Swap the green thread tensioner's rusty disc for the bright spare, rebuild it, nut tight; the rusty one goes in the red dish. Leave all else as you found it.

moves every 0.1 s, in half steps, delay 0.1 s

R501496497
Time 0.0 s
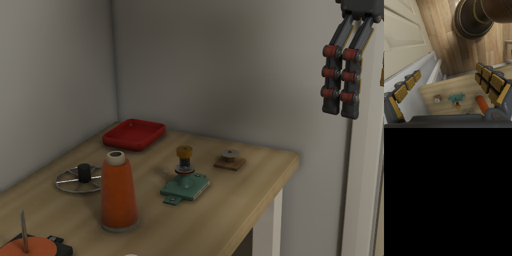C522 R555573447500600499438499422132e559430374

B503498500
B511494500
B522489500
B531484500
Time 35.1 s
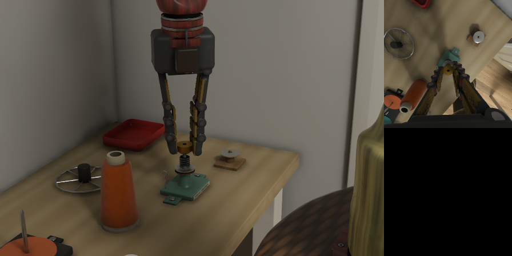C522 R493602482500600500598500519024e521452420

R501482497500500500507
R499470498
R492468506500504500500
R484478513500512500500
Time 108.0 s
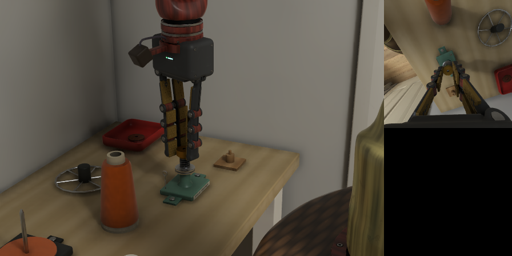C522 R493604482500600500439500579024e521454420

R500496496500632500500
R500496496500634500500
R500496496501636502500
R499496498500634500500
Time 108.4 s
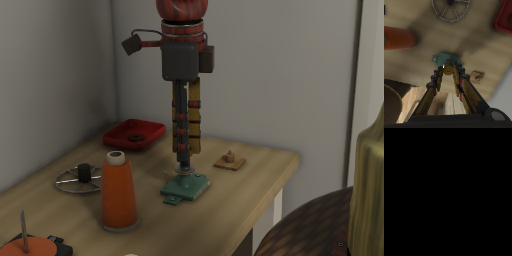C522 R493605482500600500524500597025e521454420

R501496497500624500500
R503496496500584500500
hold
hold
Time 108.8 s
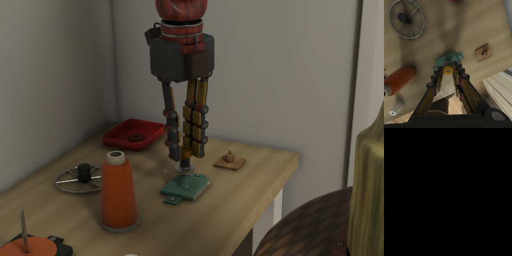C522 R493605482500600500580500560024e521454420

hold
hold
R501494497500502500518
hold
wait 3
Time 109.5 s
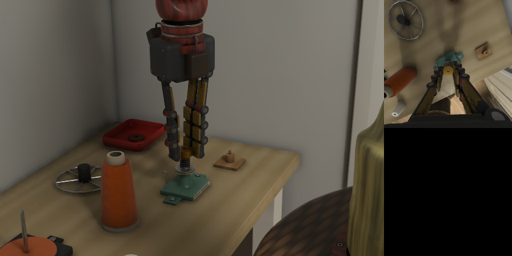C522 R493605482500600500581500559025e521454420

R501498497
hold
hold
R501494497500500500528
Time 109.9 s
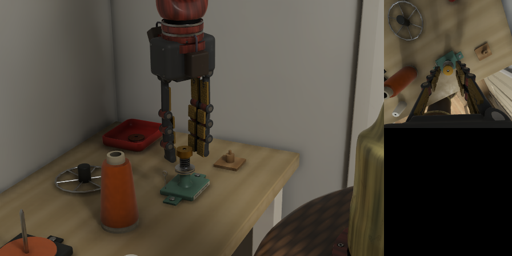C522 R493604482500600500581500558042e521454420

R500482496
R501466497
R499442498
R501426497
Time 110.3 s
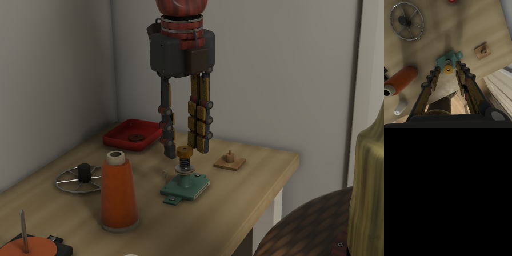C522 R493602482500600500581500558042e521452419

R501418497
R501422497
R501438497
R499456498
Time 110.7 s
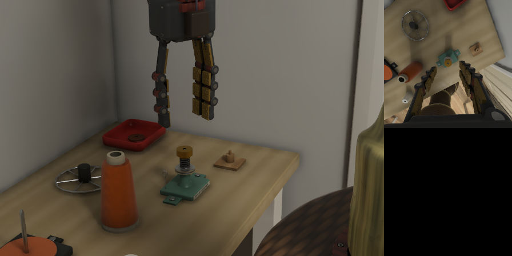C522 R493587482500600500581500558066e524444412

R499478498
R499490498
hold
hold
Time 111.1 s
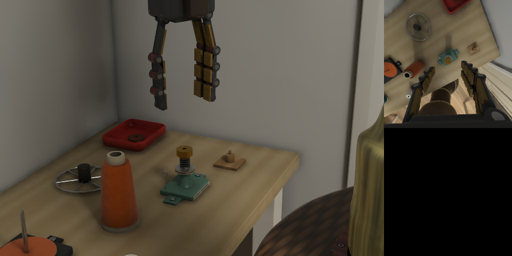C522 R493582482500600500581500559070e525442410

hold
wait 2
Re494494510
hold
hold
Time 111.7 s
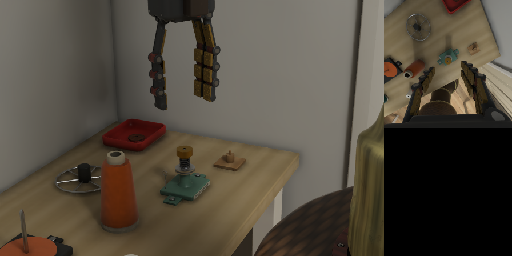C522 R493582482500600500581500559070e525442410

hold
Re495496507
hold
hold
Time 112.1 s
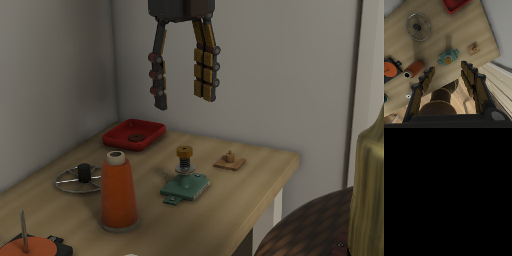C522 R493582482500600500581500559070e525441411

hold
hold
hold
hold
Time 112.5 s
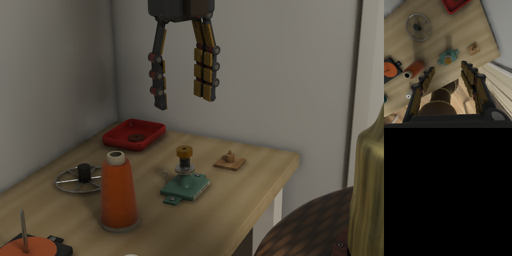C522 R493582482500600500581500559070e525441411

done
